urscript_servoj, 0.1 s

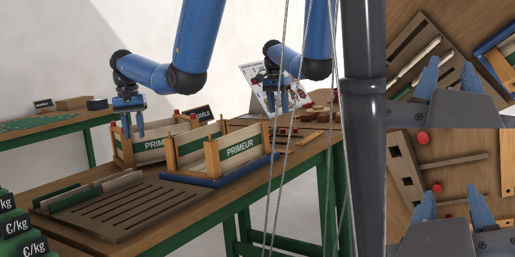R joints 33 8 97 0 -106 55, 418 -438 100, 0 0 -100, -100 -2 0, 46. L joints -10 24 81 0 -105 -42, 570 132 133, 0 0 -100, -79 -62 0, 34. Torso joints 776. Base. Camera -489 939 383, 69 -70 -19, -72 -68 -13
servoj([0.5840, 0.1450, 1.6985, 0.0022, -1.8446, 0.9655]) # right
rq_move(130) # right
servoj([-0.1671, 0.4167, 1.4140, 0.0028, -1.8319, -0.7352]) # left
rq_move(164) # left
set_torso([0.776])
set_base([0.000, 0.000, 0.0000])

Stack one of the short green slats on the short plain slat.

servoj([-0.0677, 0.4553, 1.3536, 0.0036, -1.8070, -0.9755]) # left
set_base([0.000, 0.000, -0.0001])
